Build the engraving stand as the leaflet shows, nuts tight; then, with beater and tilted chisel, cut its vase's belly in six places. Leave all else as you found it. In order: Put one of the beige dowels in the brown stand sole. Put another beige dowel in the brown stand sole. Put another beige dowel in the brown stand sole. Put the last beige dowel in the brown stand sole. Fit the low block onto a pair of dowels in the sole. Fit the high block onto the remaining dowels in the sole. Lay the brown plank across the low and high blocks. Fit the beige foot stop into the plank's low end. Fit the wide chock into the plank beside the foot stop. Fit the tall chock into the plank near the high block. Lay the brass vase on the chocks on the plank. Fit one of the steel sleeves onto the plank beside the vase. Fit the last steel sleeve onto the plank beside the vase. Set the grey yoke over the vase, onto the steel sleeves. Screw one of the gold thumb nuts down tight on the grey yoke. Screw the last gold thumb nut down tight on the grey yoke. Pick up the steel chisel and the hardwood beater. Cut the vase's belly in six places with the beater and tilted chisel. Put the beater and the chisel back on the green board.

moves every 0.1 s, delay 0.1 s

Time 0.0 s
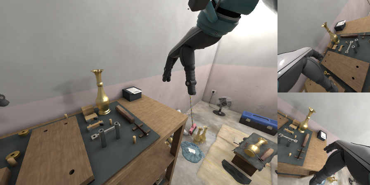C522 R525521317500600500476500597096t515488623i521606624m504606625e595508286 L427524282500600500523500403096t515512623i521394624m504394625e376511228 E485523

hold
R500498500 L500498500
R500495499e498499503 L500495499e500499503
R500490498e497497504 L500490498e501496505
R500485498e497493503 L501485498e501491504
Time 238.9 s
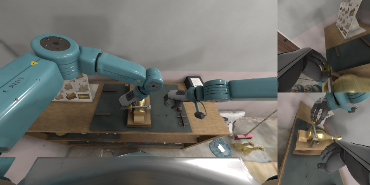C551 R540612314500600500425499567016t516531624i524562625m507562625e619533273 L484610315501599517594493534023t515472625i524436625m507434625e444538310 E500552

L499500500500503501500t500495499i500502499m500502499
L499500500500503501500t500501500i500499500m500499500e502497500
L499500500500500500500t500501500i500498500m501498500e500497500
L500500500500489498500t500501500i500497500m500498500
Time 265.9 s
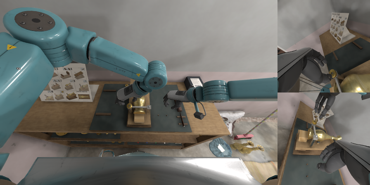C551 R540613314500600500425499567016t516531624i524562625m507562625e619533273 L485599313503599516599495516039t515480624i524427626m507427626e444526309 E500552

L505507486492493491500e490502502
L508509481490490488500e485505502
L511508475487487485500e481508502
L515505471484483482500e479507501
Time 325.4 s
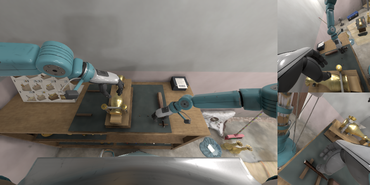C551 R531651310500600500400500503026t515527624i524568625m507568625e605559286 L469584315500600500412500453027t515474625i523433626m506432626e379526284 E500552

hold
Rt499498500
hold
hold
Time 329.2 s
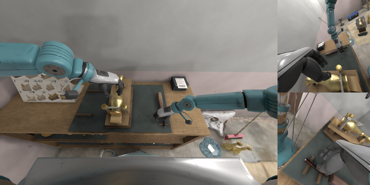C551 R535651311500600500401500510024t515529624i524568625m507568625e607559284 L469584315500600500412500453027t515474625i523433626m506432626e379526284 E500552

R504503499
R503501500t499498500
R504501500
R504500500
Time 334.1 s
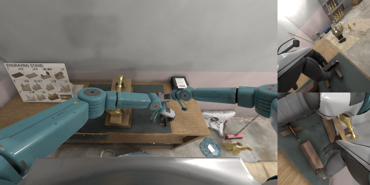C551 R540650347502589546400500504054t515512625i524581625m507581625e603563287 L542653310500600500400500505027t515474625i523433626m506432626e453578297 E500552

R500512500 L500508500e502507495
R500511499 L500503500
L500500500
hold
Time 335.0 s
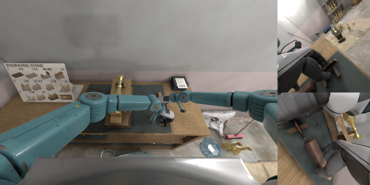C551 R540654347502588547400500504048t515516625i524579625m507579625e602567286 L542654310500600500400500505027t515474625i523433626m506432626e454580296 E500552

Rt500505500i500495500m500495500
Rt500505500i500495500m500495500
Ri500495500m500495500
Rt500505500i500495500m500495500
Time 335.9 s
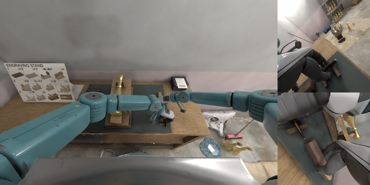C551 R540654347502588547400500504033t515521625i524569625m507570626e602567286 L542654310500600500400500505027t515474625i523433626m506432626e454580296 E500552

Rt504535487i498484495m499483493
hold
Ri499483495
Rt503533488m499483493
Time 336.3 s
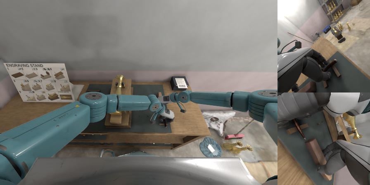C551 R540654347502588547400500504029t516525624i524569625m506569625e602567286 L542654310500600500400500505027t515474625i523433626m506432626e454580296 E500552

Ri498483495
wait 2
Lt500493500i500506500m500506500
hold
Li500506500m500506500
Lt500495500i500506500m500506500
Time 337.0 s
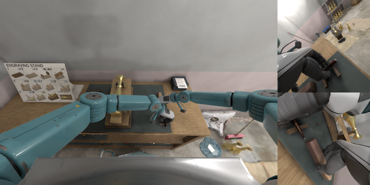C551 R540654347502588547400500504029t515525624i523569625m506569625e602567286 L542654310500600500400500505018t515469625i523437626m506436626e454580296 E500552

Lt500495500i500506500m500506500
Lt500495500i500506500m500506500
Rt502533487 Li500507500m500506500
Li500503499m500502499
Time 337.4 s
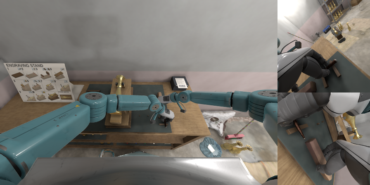C551 R540654347502588547400500504029t515525624i523569625m506569625e602567286 L542654310501600500400501505007t515465625i524443626m506443626e454580296 E500552

Lt501490496i499505497m500504497
Lt502482493i498507496m500506496
Lt502478491i498510496m499509495
R500500500
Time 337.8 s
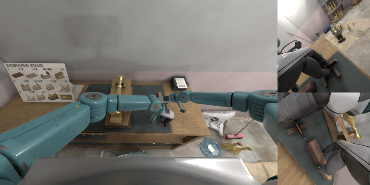C551 R540654347502589546400500504029t515525624i523569625m506569625e602567286 L542655310500600500400500505005t515463624i524444626m506444625e454580296 E500552

hold
Lt502481493i497511496
hold
hold
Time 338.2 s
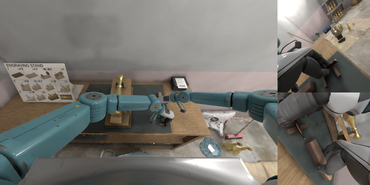C551 R540654347502588547400500504029t515525624i523569625m506569625e602567286 L542655310500600500400500505004t515463624i524444626m505444625e454580296 E500552

Rt502532488 L499489500e495499502
L498478500499499499500e489499503
L495467502497497498500e482500504
L491460503495495497500e476497507
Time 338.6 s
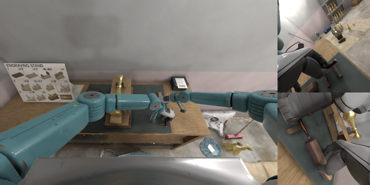C551 R540655347502588547400500504029t515525624i523569625m506569625e602567286 L541650310501600500400501505004t515463624i523444626m505444625e451579297 E500552

L486453505493492496500
L483450506491490495500
L482448506491490494500
L482449506490490494500
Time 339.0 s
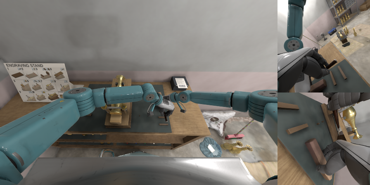C551 R540654347502589547400500504029t515525624i523569625m506569625e602567286 L536631312507599491400507493004t515463624i523444626m505444625e439576301 E500552

L482449506490489494500
L481450506490489493500e470484504
L476452508488487492500
L471457509485484491500
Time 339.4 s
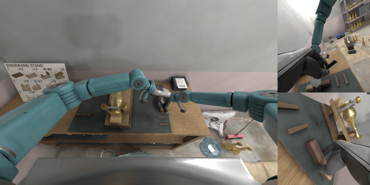C551 R540654347502588547400500504029t515525624i523569625m506569625e602567286 L528606314521595478405515474004t515463624i523444626m505444625e422569303 E500552

L466467510483481489500
L463478510481479487500
L461487511480478487500
L461495511480478487500
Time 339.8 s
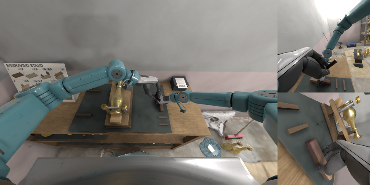C551 R540654347502588547400500504029t515525624i523569625m506569625e602567286 L514593318545582464420518443004t515463624i523444626m505444625e404571296 E500552

L461500510481478487500
L462502509481478487500
L462503509480478487500
L462503509480478487500e469499467
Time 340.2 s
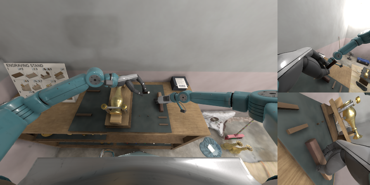C551 R540654347502588547400500504029t515525624i523569625m506569625e602567286 L500592322567563462443512419004t515463624i523444626m505444625e391574286 E500552

Rt501532488 L462503508481478487500
L462503508481478488500
L463503507481478488500
L464503507481478487500
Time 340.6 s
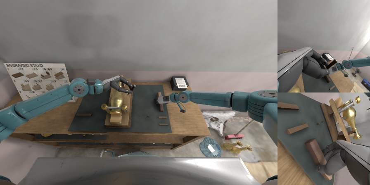C551 R540655347502589546400500504029t514525624i523569625m506570625e602567286 L483592328590536475477491403004t515463624i523444626m505444625e376573269 E500552

L466504506482479488500
L469506505484481489500
L478511501488487492500
R500498500 L487515497493493496500
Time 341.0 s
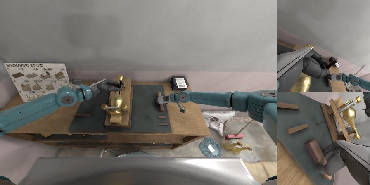C551 R540655347502589547400500504029t514525624i523569625m506570625e602567286 L471593331598518494500470404004t515463624i523444626m505444625e371571260 E500552

R498489501 L494511497
R496478500500501500500
R492473499499503500500e503476508 L500500500500500500500
R487473498498505500500e504489501 L500500500
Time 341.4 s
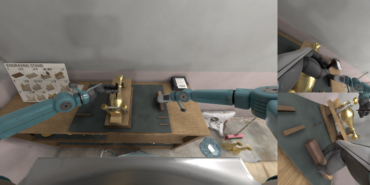C551 R539649347503588547400500505029t513525624i523569625m506570625e603559288 L467597330599514499504465407004t515463624i523444626m505444625e370571257 E500552

R484473498497506500500
R477467498496508500500
R469461497495511500500
R464457497495513500500 Li498512495m500508496
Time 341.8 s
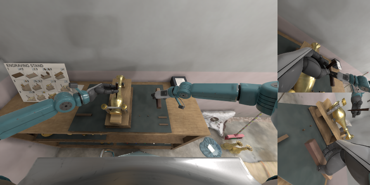C551 R530636346507591541401501515029t513525624i523569625m506570625e603559288 L467597330599514499504464407004t515463624i523444626m505444625e370571257 E500552

R463456497494513500500
R463457497494513500500
R463457497494512500500
R463457497494512500500e471483521
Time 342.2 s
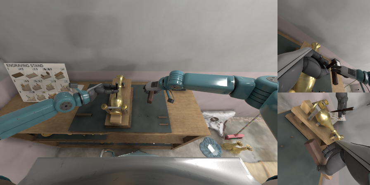C551 R515618345514594532406503534029t513525624i523569625m506570625e594556295 L467597330599514499504464407004t515463624i524445626m506444625e370571257 E500552

R464457496494513500500e467479521
R464457496495513500500
R464457497495512500500t504532488m500482493
R464457497494512500500
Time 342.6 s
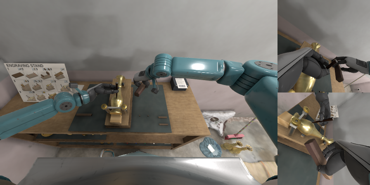C551 R502602344519596522413506548029t513525624i523569625m506570625e584550302 L467597330599514499504464407004t515463624i524445626m506444625e370571257 E500552

R464457497494513500500
R464457497495513499500
R464457496495512499500
R465459496495511500500e456471501
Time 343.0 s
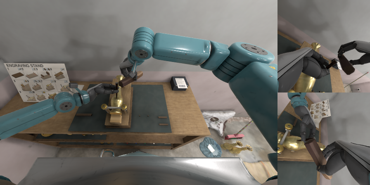C551 R486584342522597510423511563029t513525624i523568625m507570625e566540307 L467597330599514499504464407004t515463624i524445626m506444625e370571257 E500552

R468463497495511500500
R476479496497508500500
R484498493498505500500e484492497
R492505495
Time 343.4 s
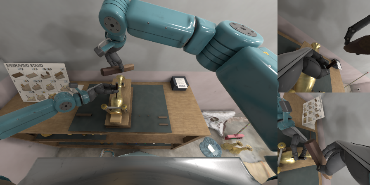C551 R473569340523597499434516574029t513525624i523568625m507570625e548530307 L467597330599514499504464407004t515463624i524445626m506444625e370571257 E500552

R498502498
hold
R500500500
hold
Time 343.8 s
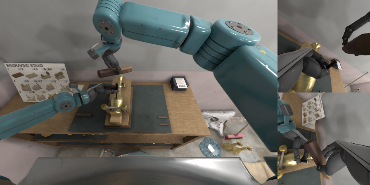C551 R471571339523597498435517574029t513525624i523568625m507570625e547529307 L467597330599514499504464407004t515463624i524445626m506444625e370571257 E500552

R500500500
Rt505532488 Lt504480492
hold
hold
R500504501501503501500e500497500 L500503500499500499500
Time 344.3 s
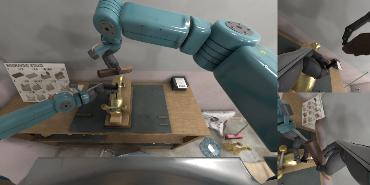C551 R471571339523597498435517574029t515525624i523569625m507569625e547529307 L467597330599514499504464407004t515463624i524445626m506444625e370571257 E500552

R500509503503507501500e500493499 L499507501498500499500
R500508503503506500500e501493498 L499507502
R500503501 L499504502499500500500
L500503500
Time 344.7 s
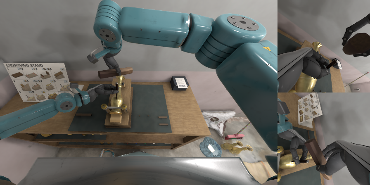C551 R471573340522597500440514579029t515525624i523569625m507569625e547527307 L467599331599513499504462407004t515463624i524444626m506444625e371571258 E500552

L500503500
R500500500 L500502501
hold
hold
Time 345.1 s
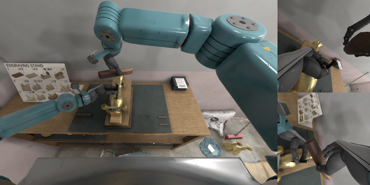C551 R471574340522597500440514579029t515525624i523569625m507569625e547527307 L467600331599513499504462408004t516463624i524444626m506444625e371571258 E500552

R503481510498499501500 Lt502480493i497513495m500507497
R505473515496499502500e500481497
R498519496e500504501
R490571473499500500500e498534505
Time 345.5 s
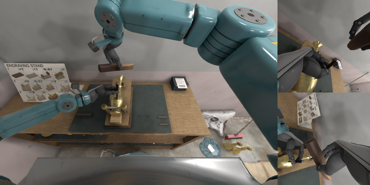C551 R472572342521598497440515578029t515525624i523569625m507569625e547525307 L467600331599514499504462407004t516463624i524444626m506444625e371571258 E500552

R490564473e497533504
R496519490e499510501
R503480506e502489499 Lt504479492i497512495m500505498e500498501
R508458517499500501500e506478498 L500495502
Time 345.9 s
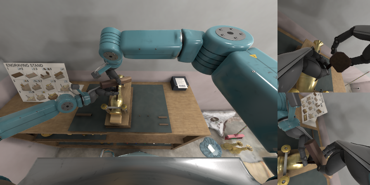C551 R470583337521598496439516578029t514525624i523568625m507570625e547531307 L467600331599514499504462408004t515464625i524445626m506445625e370571258 E500552

R511464516500500503500e513484499 L502495500500500501500e500498500
R512487505500500505500 L504493497500500502500
R513500500501500506500 L507494498501499506500
R513502499501501507500 L510499499502498510500
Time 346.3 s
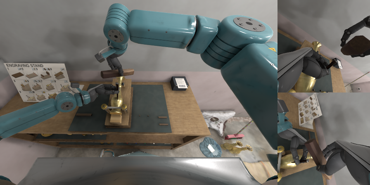C551 R474575341516599497439513578029t514525624i523568625m507570625e552528307 L468598330599516499505462407004t514464625i523445626m507445625e371571258 E500552

R513502499500501507500 L511501500502498512500
R512502500500500507500 L510502501502498512500
R512502500501500506500 L508501501502498510500
R513502499501501506500 L506501501501499507500
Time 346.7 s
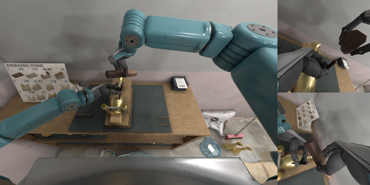C551 R479576340505600498438504579029t514525624i523568625m507570625e564532307 L472599330594534503515468407004t514464625i523445626m507445625e375579258 E500552

R513502499500501507500 L504501500501499505500
R512502500500501506500 L504500500501499503500
R507501500500500504500
hold
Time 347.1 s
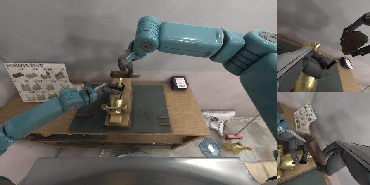C551 R484577340496600499439499579029t514525624i523568625m507570625e572535306 L474600331592539505518469406004t514464625i523445626m507445625e377581259 E500552

Lt505479492
hold
R500500500
hold
L500500499500500501500
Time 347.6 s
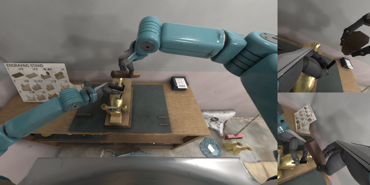C551 R484577340496600499439499579029t514525624i523568625m507570625e572535306 L474600331592538505517469406004t515464625i523445626m507445625e377581259 E500552

R501500499 L499500500499501502500
R502500499501501500500 L500500500499502503500
R503501500 L500500500499502504500
R502501500501501501500 L499501500499502504500
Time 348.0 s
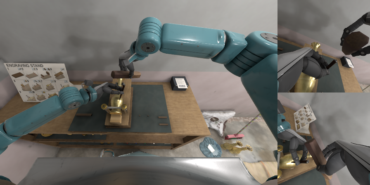C551 R484577340496600500440498580029t514525624i523568625m507570625e573535306 L474600330591542502517469406004t515464625i523445626m507445625e377580261 E500552

L498501501499501503500
L499502501499500502500
L499502501
R502497501 L499503500
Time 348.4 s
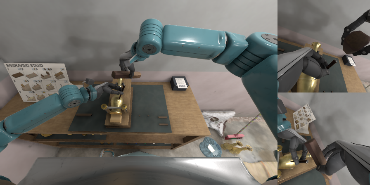C551 R484578340495600500440497580029t514525624i523568625m507570625e574535306 L473601331589545501517469407004t515464625i523445626m507445625e377579262 E500552

R509481507 L499502500t506479492
R511474510e507483497
R492517493
R471566474
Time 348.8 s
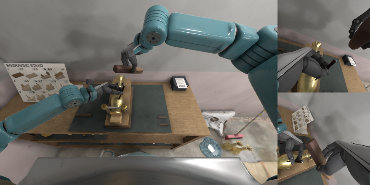C551 R486575341495600500440497580029t514525624i523568625m507570625e574533306 L473601331589545501517469407004t516464625i523444626m507445625e377579262 E500552

R473559475
R490518490
R509481505t507532489
R520461515 L502496501
